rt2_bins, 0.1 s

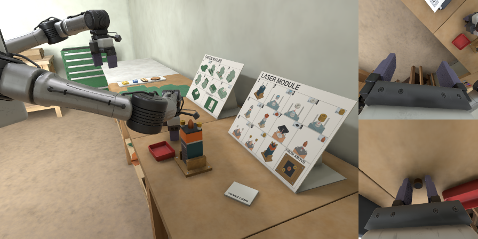R 545 -349 17, 0 0 -100, -71 -71 0, 32. L 441 -80 330, 0 0 -100, 0 -100 0, 94. Base. Camera -128 -963 495, 69 60 -40, 63 -77 -6

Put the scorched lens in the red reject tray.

0 128 128 128 128 128 128 217 128 128 128 128 128 128 0 128 128 128
